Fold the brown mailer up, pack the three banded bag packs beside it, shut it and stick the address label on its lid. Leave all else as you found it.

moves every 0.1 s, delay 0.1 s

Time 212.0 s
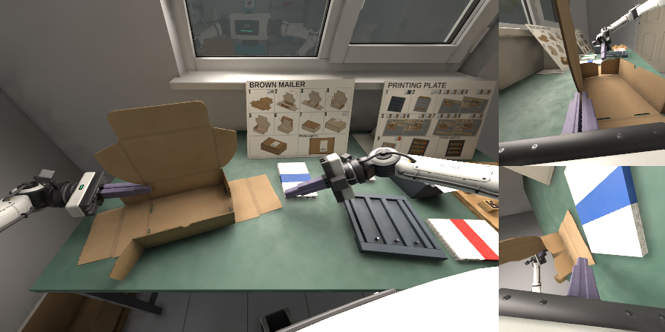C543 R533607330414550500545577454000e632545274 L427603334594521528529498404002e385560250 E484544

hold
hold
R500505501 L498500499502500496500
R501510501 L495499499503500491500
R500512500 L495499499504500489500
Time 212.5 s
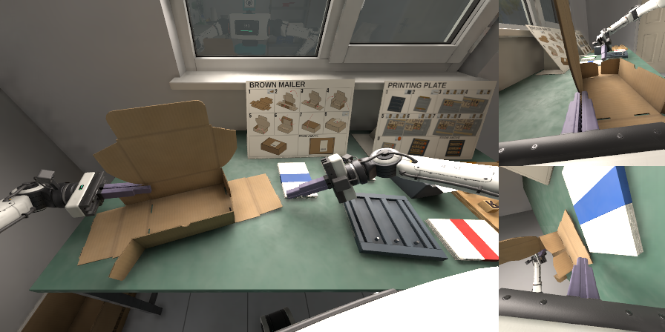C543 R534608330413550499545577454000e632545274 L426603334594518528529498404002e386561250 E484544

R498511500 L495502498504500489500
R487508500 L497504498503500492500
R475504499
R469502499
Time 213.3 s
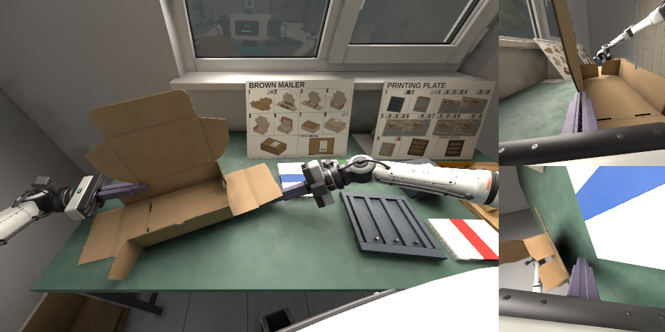C543 R520611329413550499545577454000e628550281 L425601335595508529529497404003e390565254 E484544

R489477500504496500540 L505505499498501509500
R493489491504495500540 L503502499499501507500
R496500484504494501540
R489498484504493501540 L500503500
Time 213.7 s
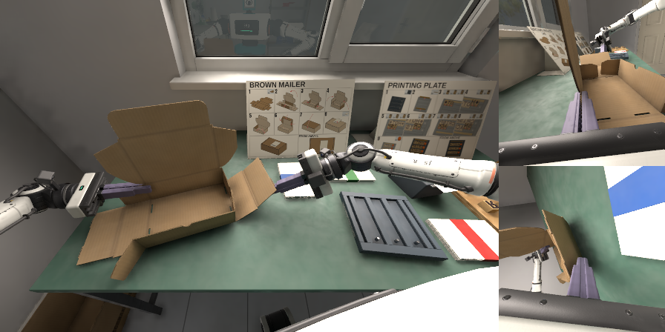C543 R516603329414550497548579461000e627549282 L427603334594519528529498404002e386561250 E484544

R478489489504493501540
R470488490503492500539
R467491491503491500500
R466494491503492499500
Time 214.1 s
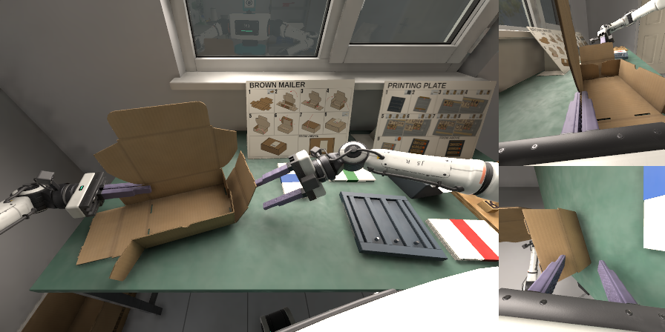C543 R508600323414550490551581471079e625551286 L427603334594518528529498404002e386561250 E484544

R467497491503494496500e479499524
R469500491503494494500
R471503492502493492500
R476506495502493489500
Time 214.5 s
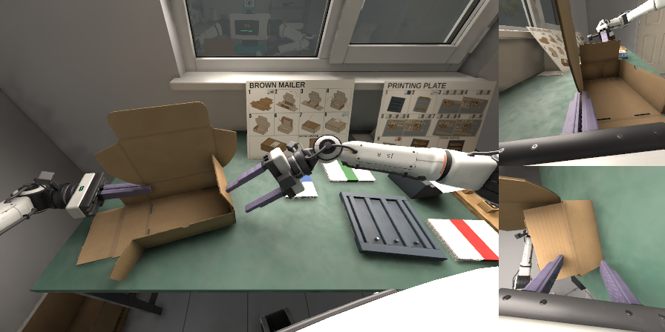C543 R493599319418555483558579481078e615552297 L427603334594518528529498404002e386561250 E484544

R481507498504494485484 L502502501
R489508501506496478500
R497509505508499472475
R500511508510499470500
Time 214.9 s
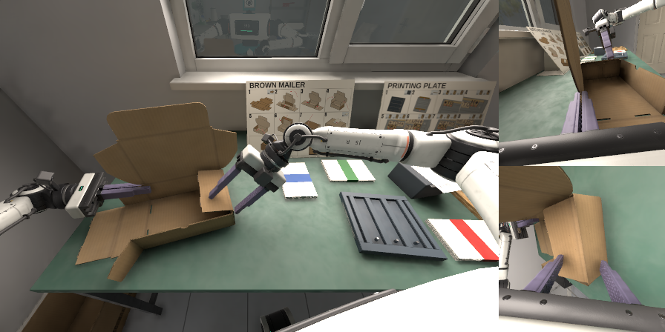C543 R485601318435574480576564491073e600546308 L426603334594519528529498404002e386561250 E484544

R497511510512497472495e443469521 Le497496498
R499513513512493475500
R501514516511489478490
R506516520509484480494
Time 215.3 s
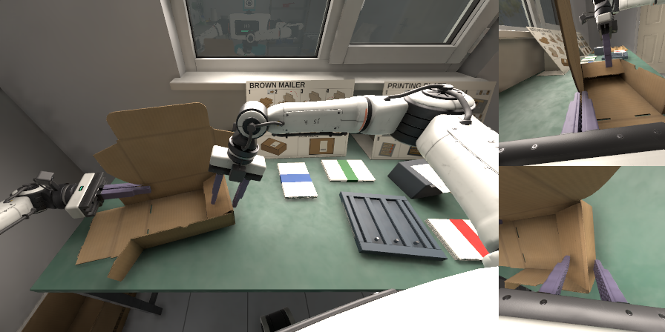C543 R485605322474596492596527504051e577533318 L427603334594519528529498404002e386561250 E484544

R506517523508481483460
R505512516505488489460
R503504506502496496500
R502501501
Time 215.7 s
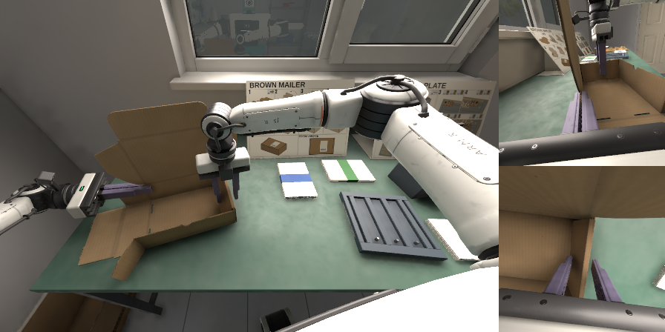C543 R487611329499600499596501528042e561531319 L427603334594518529529498404002e386561250 E484544

hold
hold
hold
hold
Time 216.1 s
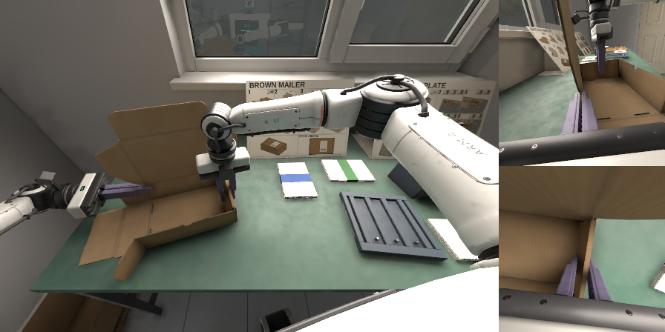C543 R487610330498600500596502529019e561531319 L427603334594518529529498404002e385561250 E484544

hold
hold
hold
hold
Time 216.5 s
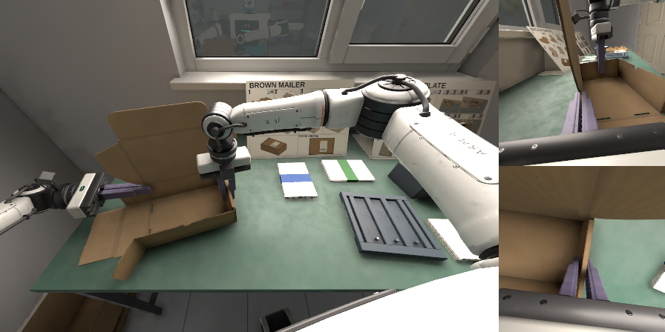C543 R487610330498600500596501529013e562531319 L427603334594519529529498404002e385561250 E484544

hold
hold
hold
hold
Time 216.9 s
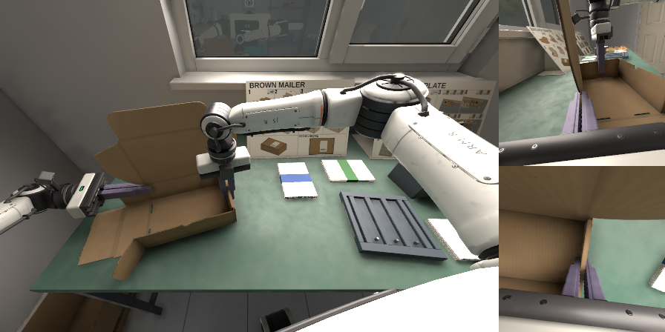C543 R488610330500600501596500529009e561530319 L427603334594519529529498404002e385561250 E484544

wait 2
R498506499499501500507
R498508499
R498511499
R498513499
R499514499499501500507
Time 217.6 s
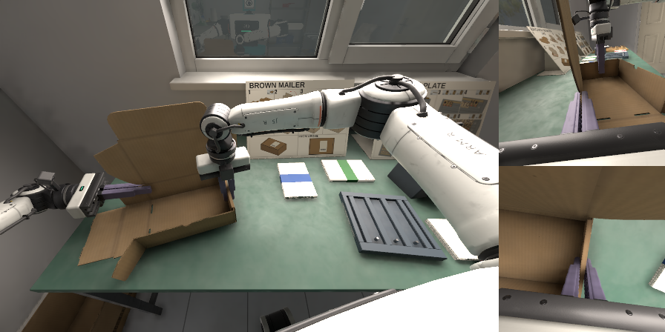C543 R487611330500600501596500529010e560531319 L427603334594519529530498404002e385561250 E484544

R499514499
hold
R499509498
hold
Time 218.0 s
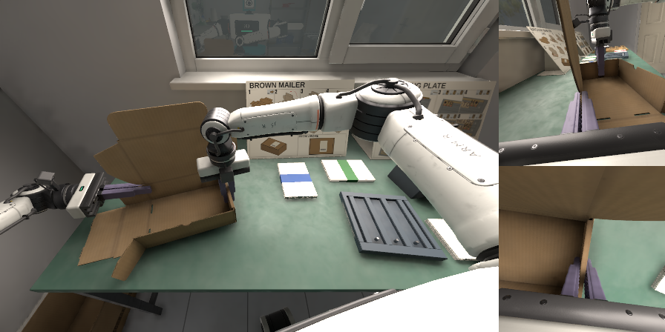C543 R487613330501600500596499529010e560532319 L427603334594519529529499404002e385561250 E484544

hold
hold
hold
R499506498499501501530
hold
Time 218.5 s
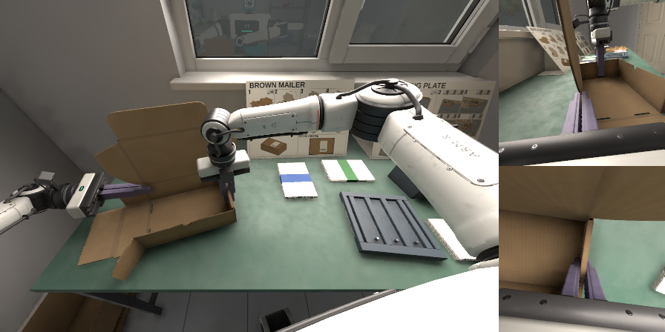C543 R487614330500600501596500529009e560532319 L427603334594519529529499404002e385561250 E484544

hold
hold
hold
R499501500500500500500
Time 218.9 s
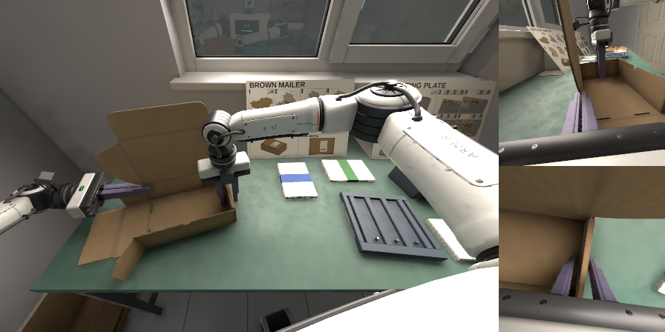C543 R487615330500600500596500529039e560533319 L427603334594519528529499404002e386561250 E484544

hold
hold
R506491500500500500539
R516475500500498499500
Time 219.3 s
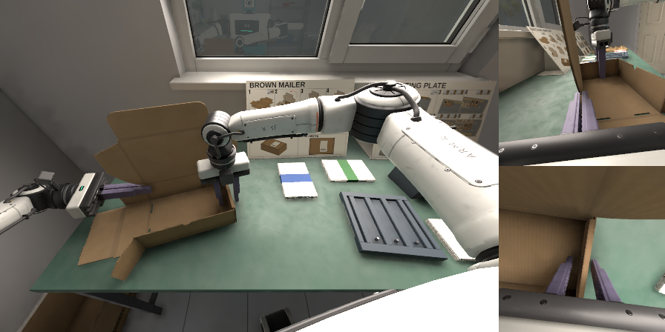C543 R488615329500600500596500529050e560533319 L427603334594519528529498404002e385561250 E484544

R517471503503489493500
R510481509507476483500
R502490511510467477500
R497492510512463476500
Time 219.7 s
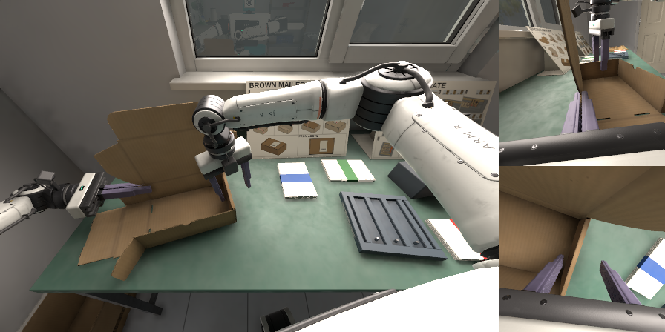C543 R493605332516598509584482551079e559526318 L427603334594519528529498404002e385561250 E484544

R493492508514464478500
R490493505514466481500
R490494503513468485500
R491495502511471488500
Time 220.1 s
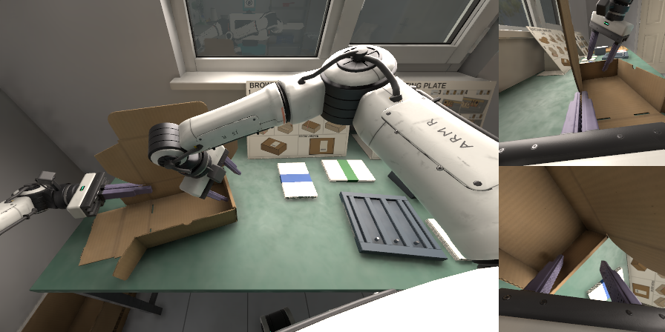C543 R489602335531585542536449578079e541521314 L427603334594519529529498404002e386561250 E484544

R491497501507473492500
R492500501501475496500
R495506500498482498500
R499514500498492499500
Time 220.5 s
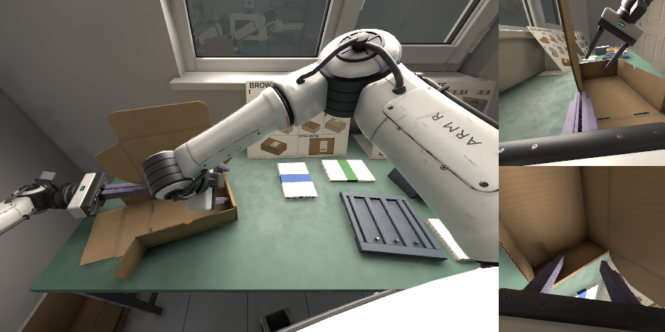C543 R485601335519579559499441580079e538517312 L427603334594519529530499405002e385561250 E484544

R502520499
R503521497
R503523496
R503521496
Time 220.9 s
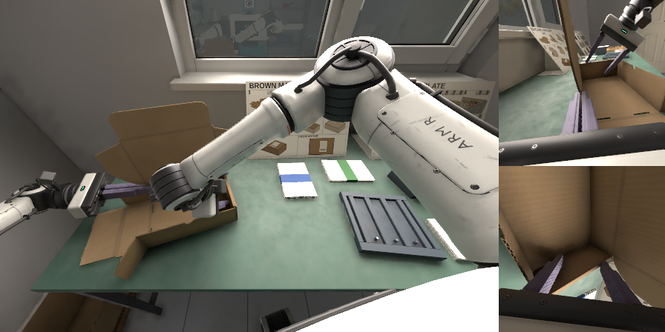C543 R485605336516577562495438578081e538519313 L427603335594519529530499405002e385561250 E484544

R500513496
R495500497
R491490497
R490485497
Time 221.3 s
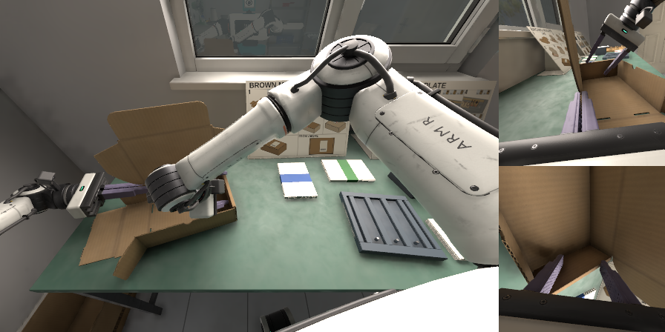C543 R483603335517578561495439579079e537518312 L427603334594519529530499404002e385561249 E484544

R493487497
hold
hold
hold
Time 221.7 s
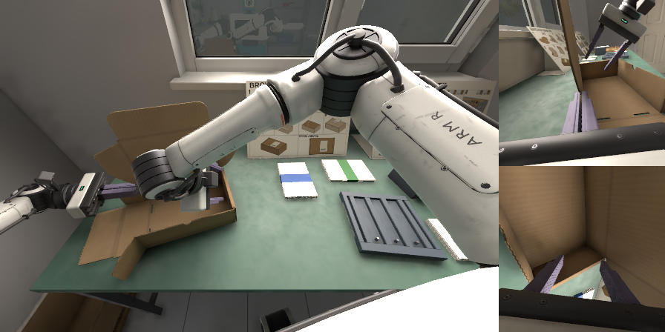C543 R481599334517579558495441581079e536516311 L427603334594519529529499404002e385561250 E484544

R500500500
R501500501501501500500 L500501500499501502527
R505500503502510501500
R510500505502520502500 L496500499
R511503504497525505500 L475496493499501503500
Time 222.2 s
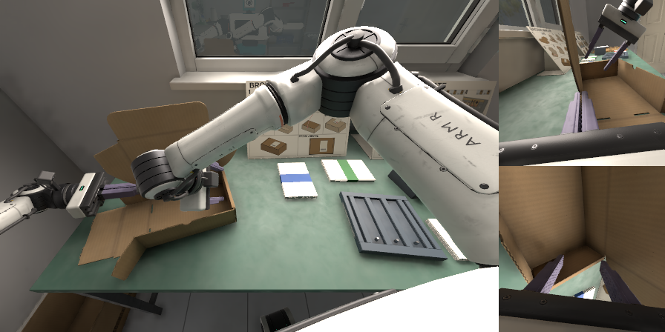C543 R482599335520579558501440580079e535516311 L427603334594519528529499404004e386561250 E484544

R511506502492527509487 L453489486500501504500
R510509499489528511500 L446485481500504509500
R507510496489526512473 L451484479499506514500
R505508496492520510500 L472484479499505512500
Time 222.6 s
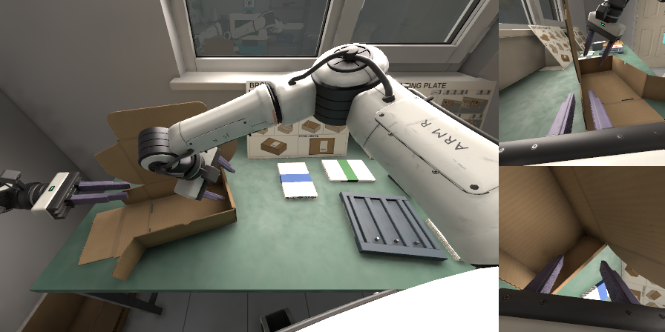C543 R487601335531587539540451577079e538521313 L410600329593527526527500404029e386557252 E484544

R503505497495513507500 L492486479499504509500
R501504497496510506500 L501488479500503507500
R501504498496511506500 L502488480500503506500
R501504498496511507487 L504488479499503507500
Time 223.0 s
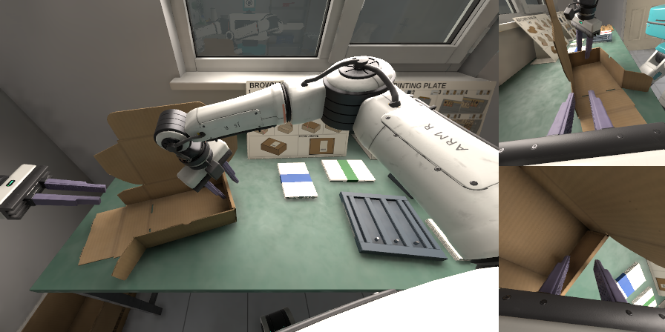C543 R488604334527594523564465569052e543524315 L403593320589541520521503402029e377548242 E484544

R500505497495514509500 L514491474499504509500e486479465
R500506495494518511500 L525494468500505511500
R499507495493521514491 L533497465500506513500
R499509496493524516500 L540499462499506515500
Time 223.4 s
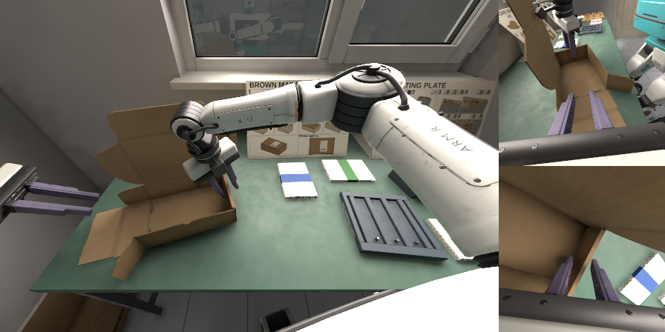C543 R488606332518598510582480554039e550527317 L409589308583553515515505401029e371539227 E484544

R499508498495521514470 L544501459499506516470
R499504498497510508500e516501501 L545501458499507517500
R499500499499502502500e504498500 L544504459499507517500
L542512462498507516500
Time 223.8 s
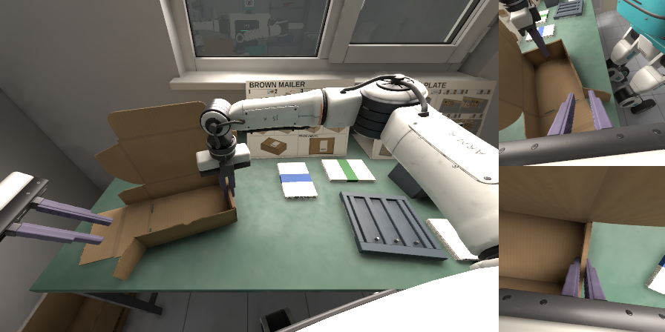C543 R488609331500600500595500530009e561530319 L427590290568573508504507400029e369535211 E484544

L530525470498507514500
L511543486499506512500
L498551497499504509500
L494542501
